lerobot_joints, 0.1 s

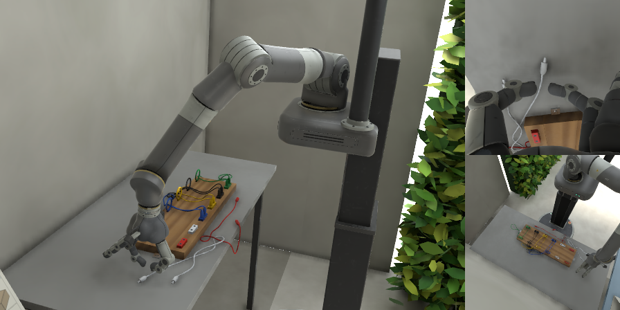R joints -68 74 -27 87 44 36 13, 445 426 35, 2 0 -100, 98 -18 2, 18, tips 0 -22 158, 30 125 157, 0 19 160, -30 125 157. Torso joints 975. Base. Camera -93 1482 851, 26 -89 -37, -95 -30 6
{"j1.pos": -68.2, "j2.pos": 74.4, "j3.pos": -26.7, "j4.pos": 86.7, "j5.pos": 44.0, "j6.pos": 36.1, "j7.pos": 13.1, "grip.pos": 12, "thumb_x.pos": 0.0, "thumb_y.pos": -21.8, "thumb_z.pos": 158.2, "index_x.pos": 30.3, "index_y.pos": 124.7, "index_z.pos": 157.1, "middle_x.pos": 0.0, "middle_y.pos": 19.4, "middle_z.pos": 159.9, "ring_x.pos": -30.3, "ring_y.pos": 124.6, "ring_z.pos": 156.7, "t1.pos": 975.2, "forward.pos": 0.0, "left.pos": 0.0, "turn_left.pos": 0.0}

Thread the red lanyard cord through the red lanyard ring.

{"j1.pos": -68.7, "j2.pos": 71.8, "j3.pos": -27.4, "j4.pos": 90.2, "j5.pos": 44.5, "j6.pos": 36.5, "j7.pos": 14.7, "grip.pos": 12, "thumb_x.pos": 0.0, "thumb_y.pos": -22.5, "thumb_z.pos": 157.9, "index_x.pos": 30.3, "index_y.pos": 124.4, "index_z.pos": 156.3, "middle_x.pos": 0.0, "middle_y.pos": 20.2, "middle_z.pos": 159.8, "ring_x.pos": -30.3, "ring_y.pos": 124.4, "ring_z.pos": 156.5, "t1.pos": 975.3, "forward.pos": 0.0, "left.pos": 0.0, "turn_left.pos": 0.0}
